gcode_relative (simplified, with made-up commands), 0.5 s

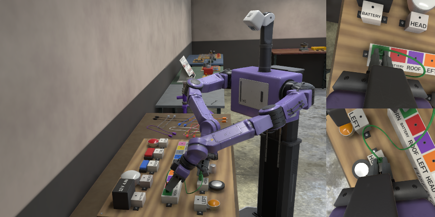R 580 141 74, 48 29 -83, 53 -85 1, 12. L 748 146 73, 42 -37 -83, -67 -74 0, 12. Base. Camera 1332 1100 749, -49 -82 -29, -85 52 -4

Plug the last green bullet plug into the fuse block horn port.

T1 G91 G1 X-0.3 Y0.8 Z-4.2 A0.0 B0.0 C0.0 S0.0
T2 G91 G1 X0.0 Y0.0 Z0.0 A0.0 B0.0 C0.0 S0.0
